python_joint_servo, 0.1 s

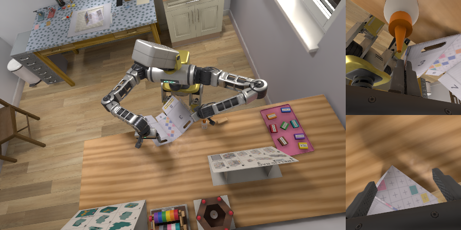R joints 100 19 -80 83 -86 102 -124, 478 -49 168, 8 1 -100, 16 -99 0, 98. L joints 122 72 -118 136 -54 71 103, 246 168 97, -26 -43 -86, 75 -65 10, 1. Torso joints 335. Base. Camera 747 310 1178, -40 -23 -89, -21 96 -16
right.servo_j([1.748, 0.327, -1.395, 1.456, -1.496, 1.776, -2.156])
right.gripper.move(0.098)
left.servo_j([2.128, 1.264, -2.055, 2.380, -0.941, 1.242, 1.797])
left.gripper.move(0.001)
torso.move(0.335)
base.move(0.000, 0.000, 0.000)

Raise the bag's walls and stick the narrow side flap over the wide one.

left.servo_j([2.128, 1.265, -2.056, 2.380, -0.941, 1.242, 1.798])
left.gripper.move(0.005)
